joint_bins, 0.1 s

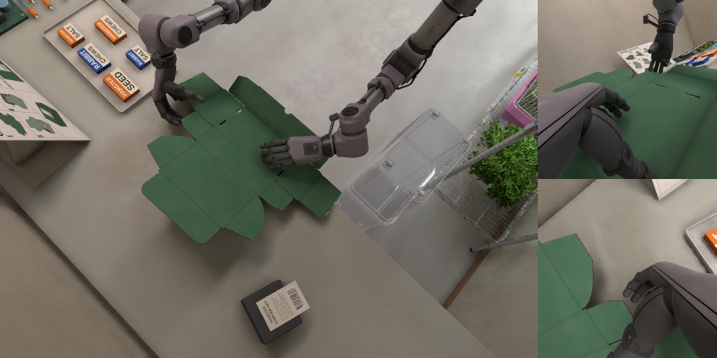R joints 39 1 72 32 -88 66, 656 -146 942, -5 88 -47, 63 -33 -70, 91, tips 15 -22 119, 24 84 125, 5 84 125, -14 87 122, -25 32 91. L joints 5 -1 104 49 -60 -37, 535 102 878, 26 -48 -84, -73 46 -50, 92, tips 19 7 124, 25 -100 125, 5 -100 125, -16 -101 121, -39 -98 105. Torso joints 477. Base. Camera 975 252 1961, -31 -10 -95, -64 76 13

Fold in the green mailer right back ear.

127 123 131 123 127 130 244 128 128 128 128 128 128 128 128 128 128 128 128 128 127 126 128 128 128 128 128 128 205 128 128 128 128 128 128 128 128 128 128 128 128 128 128 128 128 128 128 128
